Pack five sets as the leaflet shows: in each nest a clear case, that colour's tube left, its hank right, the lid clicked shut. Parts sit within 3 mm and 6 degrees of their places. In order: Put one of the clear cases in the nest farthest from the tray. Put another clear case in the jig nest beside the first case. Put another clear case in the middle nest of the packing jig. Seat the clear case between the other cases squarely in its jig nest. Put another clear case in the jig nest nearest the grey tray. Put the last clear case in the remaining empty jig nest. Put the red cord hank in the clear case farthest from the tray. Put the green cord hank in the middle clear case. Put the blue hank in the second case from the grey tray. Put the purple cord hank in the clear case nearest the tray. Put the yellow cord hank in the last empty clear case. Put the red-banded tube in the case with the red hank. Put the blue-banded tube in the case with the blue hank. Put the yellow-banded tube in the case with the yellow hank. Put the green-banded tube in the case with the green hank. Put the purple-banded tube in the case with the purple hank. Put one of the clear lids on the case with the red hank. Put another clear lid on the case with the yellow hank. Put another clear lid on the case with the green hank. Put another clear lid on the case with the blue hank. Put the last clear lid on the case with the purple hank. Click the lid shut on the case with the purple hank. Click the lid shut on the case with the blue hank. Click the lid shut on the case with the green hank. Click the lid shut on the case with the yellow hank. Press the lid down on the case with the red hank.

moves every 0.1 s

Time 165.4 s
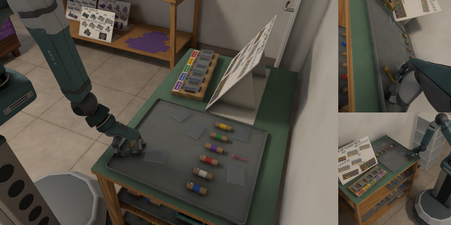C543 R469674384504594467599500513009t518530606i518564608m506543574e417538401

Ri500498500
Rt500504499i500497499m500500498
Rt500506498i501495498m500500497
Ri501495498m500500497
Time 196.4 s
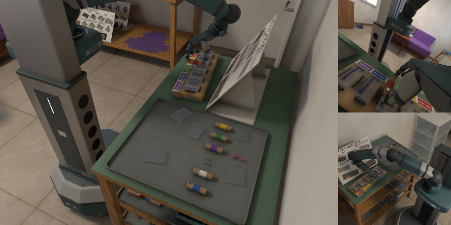C543 R533651504491596475405500532038t516509624i515580625m506545565e482571510

B563501498
B559501497
B553500497
B547500497
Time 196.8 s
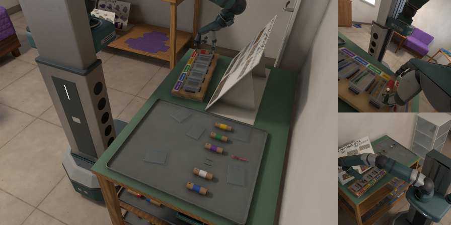C543 R543651525491596475405500533038t516509624i515580625m506545565e492571532

B539500499
B531501500
B524500500
B516500499
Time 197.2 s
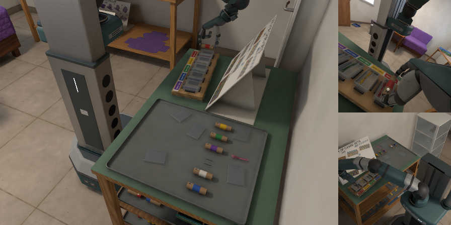C543 R549651538491596475405500533038t516509624i515580625m506545565e498571544

B508500499
hold
hold
hold
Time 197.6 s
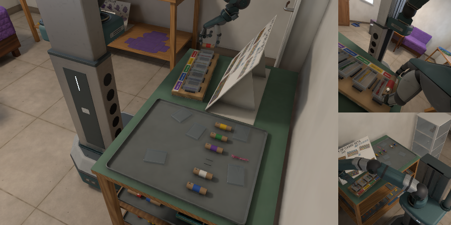C543 R550651539491597475406500533038t516509624i515580625m506545565e499571546

hold
hold
hold
hold
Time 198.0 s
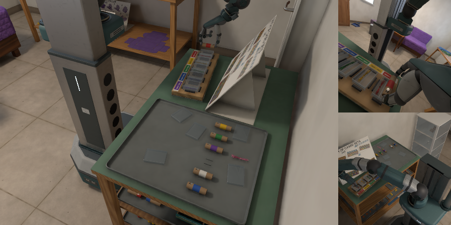C543 R550651539491597475406500533038t516509624i515580625m506545565e499571546

hold
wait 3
R498506501t499507500
R496513502501499500500
R497515502
